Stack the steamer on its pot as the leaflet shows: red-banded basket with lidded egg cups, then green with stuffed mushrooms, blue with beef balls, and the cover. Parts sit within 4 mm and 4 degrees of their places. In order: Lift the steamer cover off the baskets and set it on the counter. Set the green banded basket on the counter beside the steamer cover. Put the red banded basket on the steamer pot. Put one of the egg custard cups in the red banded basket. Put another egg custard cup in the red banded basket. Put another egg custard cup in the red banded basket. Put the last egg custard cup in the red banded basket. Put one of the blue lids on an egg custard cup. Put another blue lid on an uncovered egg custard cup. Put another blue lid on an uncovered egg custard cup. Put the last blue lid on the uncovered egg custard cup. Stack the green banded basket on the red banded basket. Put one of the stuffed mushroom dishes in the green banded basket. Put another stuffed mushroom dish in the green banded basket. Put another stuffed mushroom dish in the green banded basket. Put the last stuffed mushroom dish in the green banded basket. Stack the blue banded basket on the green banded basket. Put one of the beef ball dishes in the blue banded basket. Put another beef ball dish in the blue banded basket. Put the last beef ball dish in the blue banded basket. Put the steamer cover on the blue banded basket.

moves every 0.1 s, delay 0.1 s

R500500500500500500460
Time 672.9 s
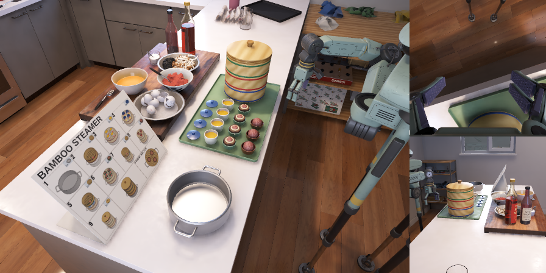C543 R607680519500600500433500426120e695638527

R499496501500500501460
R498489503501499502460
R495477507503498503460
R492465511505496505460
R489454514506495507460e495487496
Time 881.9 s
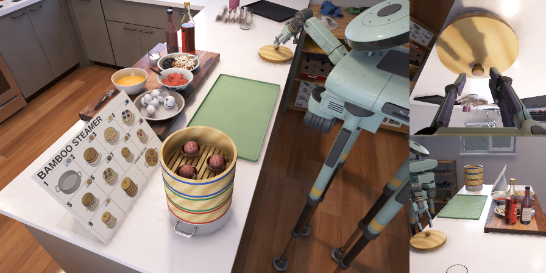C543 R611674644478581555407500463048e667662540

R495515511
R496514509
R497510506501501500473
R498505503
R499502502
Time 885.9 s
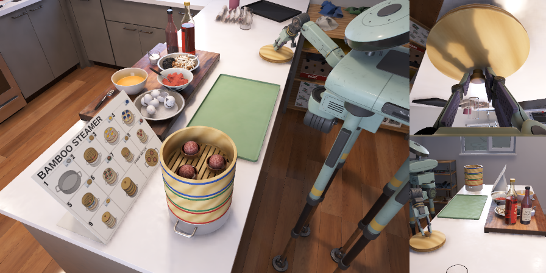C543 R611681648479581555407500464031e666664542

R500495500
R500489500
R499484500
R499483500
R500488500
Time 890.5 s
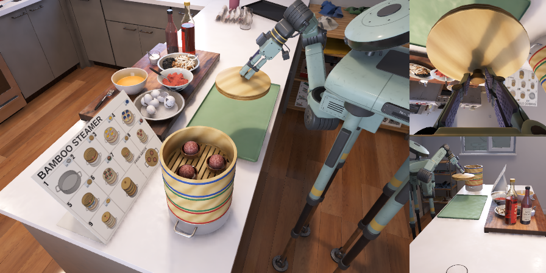C543 R535625476442582505492500400030e614619539

R479485448500490501500e424499478
R479485447500490501500e424502470
R479485448500491501500e432503464
R479485448499490501500e439503459
R479486448499490500500e447503456
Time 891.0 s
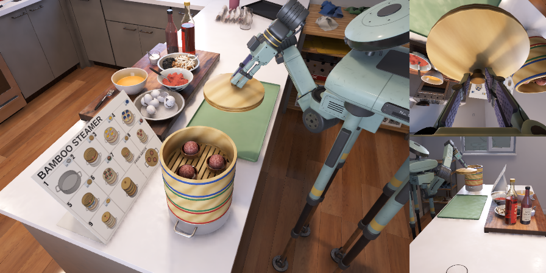C543 R522616446442581494511500401030e577617525

R479487449500490501500e455502454
R479488448500490501500e462502452
R479490447499490501500e468502452
R478492446499490501500e473503452
R478494447500490501500e479502454
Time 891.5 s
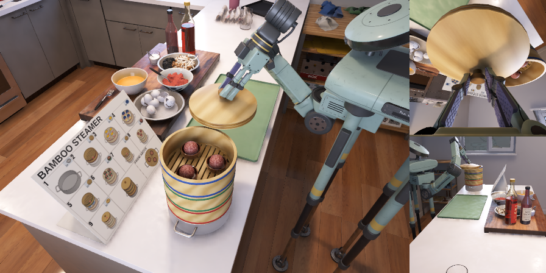C543 R512610422444582484527500404030e553618501

R479496447500490501500e483502455
R479497447499490501500e486503456
R478499447499490501500e489504456
R479499450499490501500e493503458
R481499454499491502500e497503461
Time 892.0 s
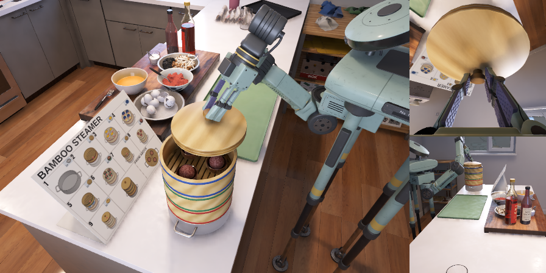C543 R499609392449582474545500411030e544619476

R486499465499493502500e499502470
R491499479499496501500
R495498490499498501500
R497499496e497504495
R499499499500499500500e497505496
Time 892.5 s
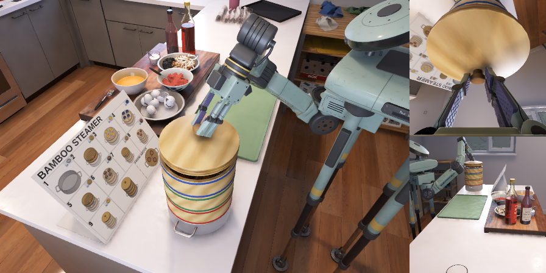C543 R493609379450581469552500415030e544620462

hold
R500499500500500500500
hold
R500500500
R500503501
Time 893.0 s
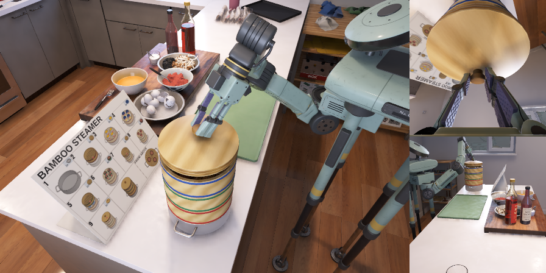C543 R493609379450581469553500415030e543621461

R500506502
R500509501
R500510501
R500509500
R500507500500500500516
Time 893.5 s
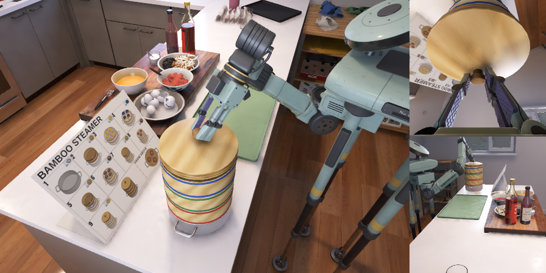C543 R493613379450581469553500415030e541623463

R500504500
hold
hold
hold
hold
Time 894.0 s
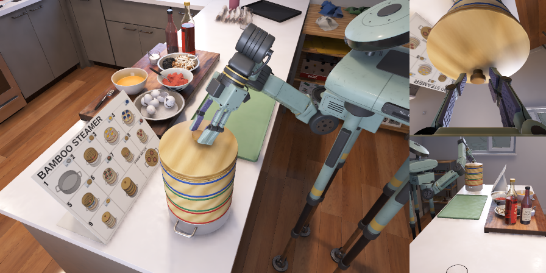C543 R493614379450581469553500415047e540624464

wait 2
R503495502
R508490505
R517484511
R526481517500500500534
R536483523
R541488527e504496523
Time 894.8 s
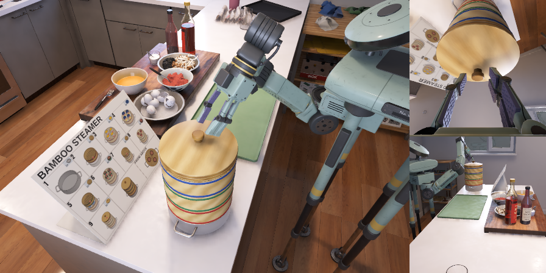C543 R498609382450581469553500415047e543621467

R542491527e503498522
R537493524e504497518
R527494517e504497512
R517497511
R508499505
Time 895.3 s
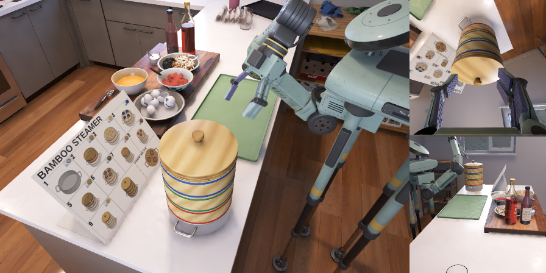C543 R519603395450580469553500415081e545619477

hold
hold
R499500500500500500500
hold
hold
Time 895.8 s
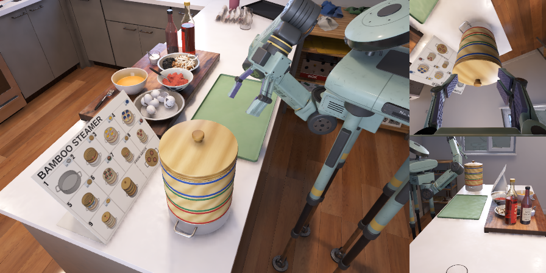C543 R521603396450581469553500415081e545618478

hold
hold
hold
hold
hold
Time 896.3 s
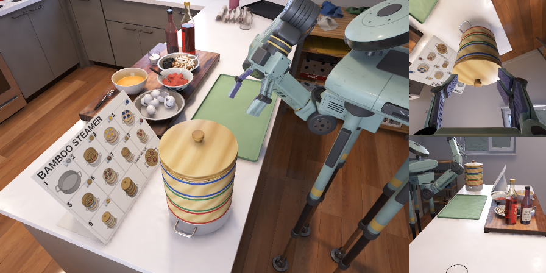C543 R520603397450581469553500415081e545618478

done
